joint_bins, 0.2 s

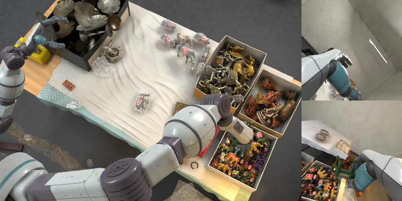R joints -8 131 -1 79 -88 71 -76, 657 -797 410, -3 -6 -100, -12 -99 7, 22, tips 21 37 153, 30 82 155, 6 76 154. L joints 40 13 -4 133 28 -52 81, 687 87 491, 48 -88 -1, -86 -48 -16, 102, tips 22 3 153, 30 -118 155, 6 -119 154. Torso joints 480. Camera 199 -725 1680, 31 23 -92, 52 -86 -4

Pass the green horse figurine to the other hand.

125 127 139 128 150 140 120 15 128 128 128 128 128 128 128 128 128 125 130 119 130 119 135 116 178 128 122 128 128 134 128 128 134 128 128
